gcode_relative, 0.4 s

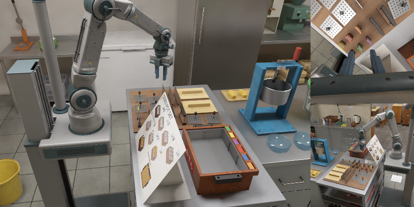R 442 189 280, 0 0 -100, 78 -62 1, 32. Base. Camera 228 -1004 859, 13 84 -52, 99 -15 1

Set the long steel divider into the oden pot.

G91 G1 X27.2 Y82.1 Z-33.9 A0.2 B-0.3 C13.9 S32.2
